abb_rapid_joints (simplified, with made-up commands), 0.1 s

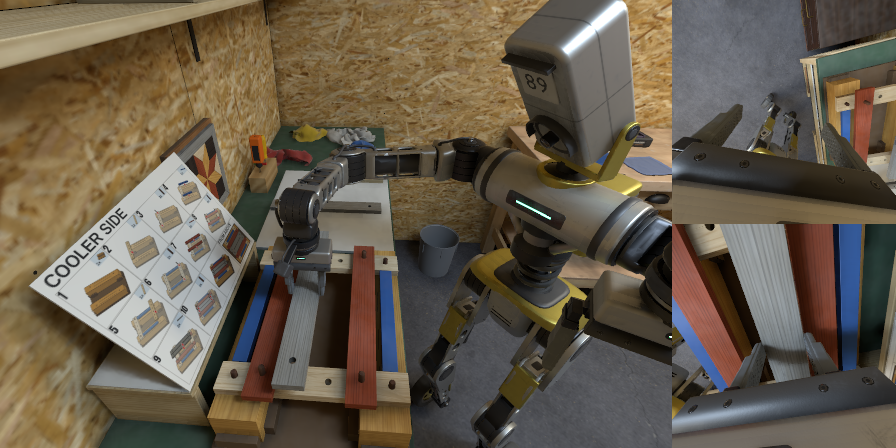R joints 87 33 -76 77 85 -102 -11, 530 -190 198, 0 0 -100, 81 -59 0, 54. L joints 136 53 -104 97 -59 109 -106, 388 264 389, 0 0 -100, 46 -89 -1, 110. Torso joints 464. Base. Camera 729 268 737, -41 -69 -60, -85 52 -1
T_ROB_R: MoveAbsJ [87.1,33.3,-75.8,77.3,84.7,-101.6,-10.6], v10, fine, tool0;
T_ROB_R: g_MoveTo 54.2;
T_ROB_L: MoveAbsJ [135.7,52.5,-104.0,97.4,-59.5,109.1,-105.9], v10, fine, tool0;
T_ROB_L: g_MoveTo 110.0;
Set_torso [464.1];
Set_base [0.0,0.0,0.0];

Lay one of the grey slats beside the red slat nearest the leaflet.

T_ROB_R: MoveAbsJ [85.1,33.7,-76.3,77.8,83.5,-99.7,-10.7], v150, fine, tool0;
T_ROB_R: g_MoveTo 40.2;
